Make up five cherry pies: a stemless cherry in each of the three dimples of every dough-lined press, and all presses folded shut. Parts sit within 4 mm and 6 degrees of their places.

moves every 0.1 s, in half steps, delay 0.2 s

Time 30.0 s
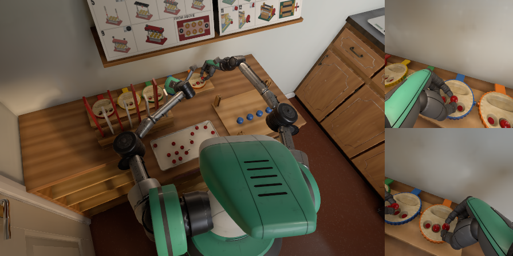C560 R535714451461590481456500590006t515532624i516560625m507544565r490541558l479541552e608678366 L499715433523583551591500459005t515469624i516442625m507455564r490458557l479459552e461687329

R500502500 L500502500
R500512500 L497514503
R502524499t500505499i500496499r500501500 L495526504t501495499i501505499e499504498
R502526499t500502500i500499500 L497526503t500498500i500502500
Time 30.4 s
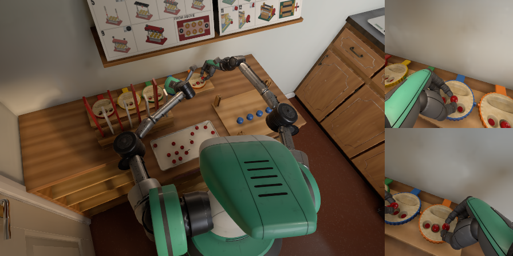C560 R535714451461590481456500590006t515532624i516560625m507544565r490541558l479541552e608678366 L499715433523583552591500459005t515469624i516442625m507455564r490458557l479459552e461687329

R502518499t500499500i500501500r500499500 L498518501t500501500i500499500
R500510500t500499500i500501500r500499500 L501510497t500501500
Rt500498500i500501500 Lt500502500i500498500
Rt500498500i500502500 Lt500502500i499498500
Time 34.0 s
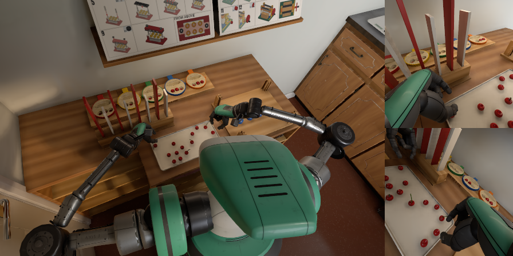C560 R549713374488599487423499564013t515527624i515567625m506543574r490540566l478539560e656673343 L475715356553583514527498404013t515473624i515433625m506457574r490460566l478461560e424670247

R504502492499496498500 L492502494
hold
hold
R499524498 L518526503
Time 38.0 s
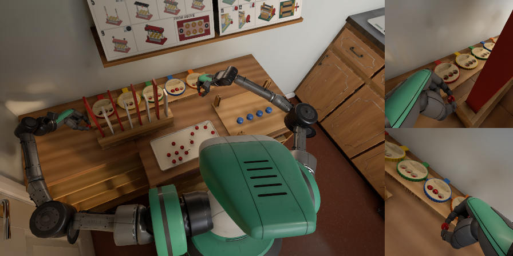C560 R530712424488599491444500583005t515532624i516560626m506545565r490542558l478542553e623672364 L407708364562579501509494401005t515467624i516439625m506455565r490459558l478459553e421675269

R478508565503512501500 L542520600504502505500e525504587
R481508560503512501500 L550522587504502507500e523508562
R484504549502512499500 L549518562507500508500
R487502533502508499500 L541512537507500508500
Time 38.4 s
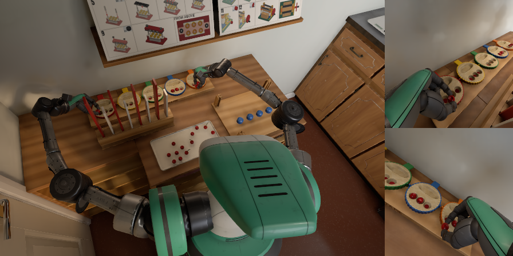C560 R526713438487599492451501587005t515532624i516560626m506545565r490542558l478542553e609672366 L412712386561579499505495400005t515467624i516439625m506455565r490459558l478459553e426676291

R493498517 L526506515
L509500503503498503500
R503500501500502500500
R502500499500502500500
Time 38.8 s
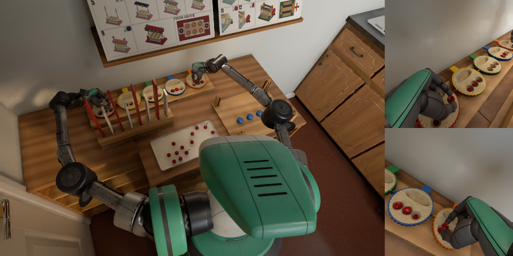C560 R523714445487599493456500590005t515532624i516560626m506545565r490542558l478542553e600672367 L420715395557582502504499400005t515467624i516439625m506455565r490459558l478459553e427677295

L500500500
hold
hold
hold
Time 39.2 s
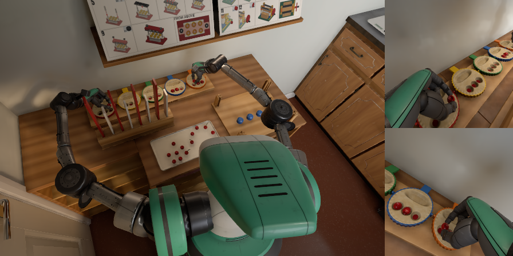C560 R523714445487599493456500590005t515532624i516560626m506545565r490542558l478542553e600672367 L420715395556583503505500400005t515467624i516439625m506455565r490459558l478459553e427677294

hold
R500498500
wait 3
R503512501 L500512494
R504524501t501505499i501495499 L499522490t501495499i501505499r500499499
R504526501t500502500i500498500 L500524492t500498500i500502500r500499500
R502518499t500499500i500501500 L501516497t500501500i500499500r500501500
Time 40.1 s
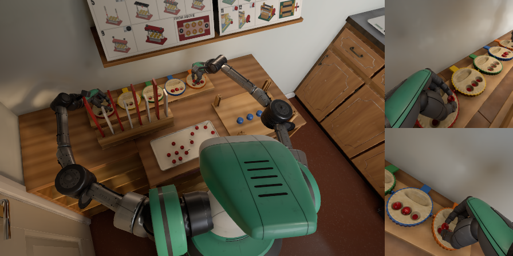C560 R523716446487599493456500590005t515532624i516561626m506545565r490542558l478542553e600673367 L420716395556583503505500400005t515467624i516439625m506455565r490459558l478459553e427678293

R500510500t500499500 L502510499t500501500r500501500
Rt500498500i500502500 L500504500t500502500i500498500
R499500498t500498500i499502500 Lt500502500i500498500
R501496496t500496500i499504500 L501496497497500499500t500503500i499497500
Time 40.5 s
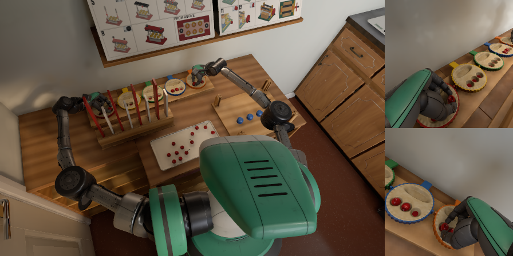C560 R524719446487599493457500590008t515531624i516562626m506545565r490542558l478542553e601675367 L420720394556583503505500400008t515469624i516438626m506455565r490459558l478459553e427679292

R509484482t500498500m500500502r500499502l500500502e527486500 L501482483489500499500i499497500m500500502r500500503l500501502
R513474469m500497504r501497503 L499472471481500500500t500502500m500499504r500500504l500501504
R513486473t500499500m500498505r500499506l501498504 L500484475485500498500m500501506l500500503
R505508488m500500503r500500505l500499503 L501508489m500500504r500500502l500500502
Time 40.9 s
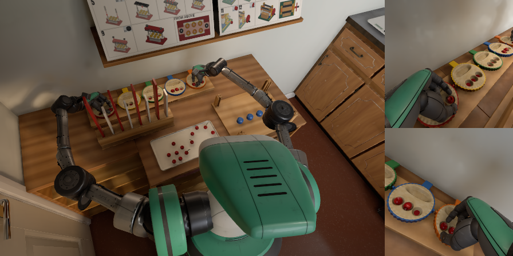C560 R525718444487599494457500590013t515528624i515566626m506545566r490541559l478541554e603674367 L420718392557582499505495400012t515472624i515434626m506455566r490459559l478459554e427679292

R499520498m500500502 L500520500r500500502l500500502
R499514503m500500502r500500502l500500502 L499514503m500500502r500500502
R500498500m500500502r500500502 L500498500r500500502
R501488497i500501499m500500502 L499488496i500499500r500500502
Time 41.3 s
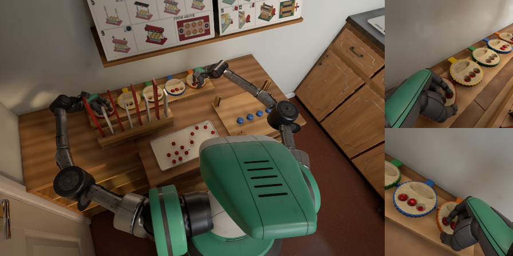C560 R525718441487599494457500590012t515527624i515566626m506543570r490540564l478540557e607674366 L420718390557582495505490401013t515473624i515434626m507455571r490459563l478460557e426678292

R502476493m500500502 L486478494498502501500i500499500m500500502l501501501
R506470486m500500502l501499501 L467476487498504501500r500500502
R509474470m500501502 L448484466501506502500r500501501
R512484458500502500500 L436492442501508502500m500501501l500501501
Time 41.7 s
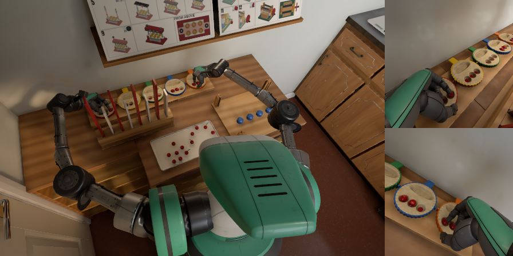C560 R526715440487599493457500590013t515527624i515567625m506543572r490540566l478540559e607673367 L418716389557582494505490401013t515473624i515433626m507456573r490459565l478460558e426677292

R516490451 L431498421500510500500e492492475
R517490448500502500500e546488492 L440498408502510499500e485492459
R517492448499502498500 L453500397502510499500
R517488448 L469498392502510499500
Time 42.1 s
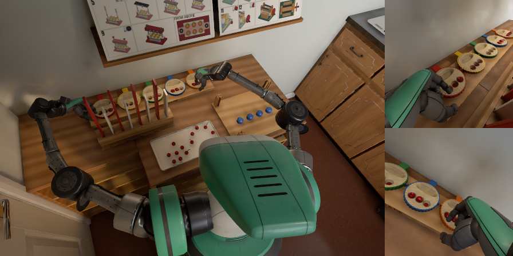C560 R528712432487599494458500591013t515527624i515567625m506543574r490540566l479539559e615671366 L406715377556582491499490401013t515473624i515433626m507457574r490460566l478461560e426676291

R517494447 L488502388502512499500
R517494448500502500500 L505500389502512499500
R517494448 L528500395502514499500
R519494448498502501500 L549498401504514499500
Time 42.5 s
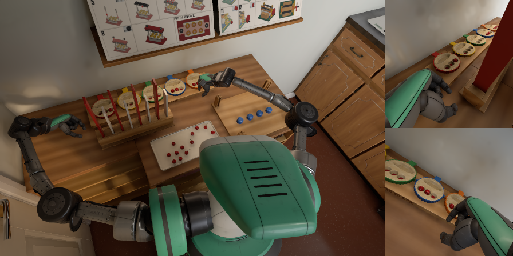C560 R532711422487599495458500591013t515527624i515567625m506543574r490540566l479539559e623669363 L400715355555583489491492401013t515473624i515433626m507457574r490460566l478461560e422676275

R520496450498502501500e530492489 L572498417504516499500
R520498450e529490487 L588498433501516497500
R520500450499502498500 L601500456501516497500
R520500450 L609498474503516497500e517488447
